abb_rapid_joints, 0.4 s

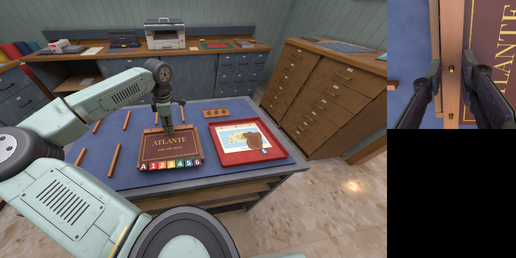R joints -62 106 78 110 71 96 39, 670 32 941, 0 0 -100, -100 -1 0, 23. Torso joints 617. Base. Camera 236 -13 1349, 70 -11 -71, -16 -99 0
MoveAbsJ [-61.8,105.6,77.8,110.0,71.1,95.8,38.6], vmax, fine, tool0;
g_MoveTo 23.3;
Set_torso [617.4];
Set_base [0.0,0.0,0.0];

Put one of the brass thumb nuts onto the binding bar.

g_MoveTo 41.2;
